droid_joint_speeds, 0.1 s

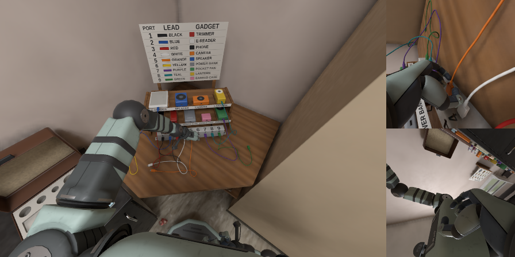R joints -14 49 120 112 18 -69 31, 151 -53 982, 33 26 91, -35 93 -14, 14, tips 15 21 91, 14 58 92, 6 36 62, -9 34 55. L joints 101 3 10 75 -17 0 -91, 603 97 830, 43 19 -88, -15 98 14, 12, tips 15 -22 91, 15 -56 91, 6 -37 61, -8 -34 54. Torso joints 784. Base. Head 9 50. Camera 129 11 1512, 63 10 -77, 15 -99 0

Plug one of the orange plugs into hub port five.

[0.00, 0.00, 0.00, 0.00, 0.00, 0.00, 0.00, 0.83, 0.000, 0.000, 0.000, 0.000, 0.000, 0.000, 0.000, 0.000, 0.000, 0.000, 0.000, 0.000, 0.02, -0.01, 0.00, 0.02, 0.01, 0.00, 0.01, 0.86, 0.001, -0.021, 0.000, 0.000, 0.015, 0.005, 0.000, 0.000, 0.000, 0.000, 0.000, 0.000, 0.000, 0.000, 0.000, 0.00, 0.00, 0.00]
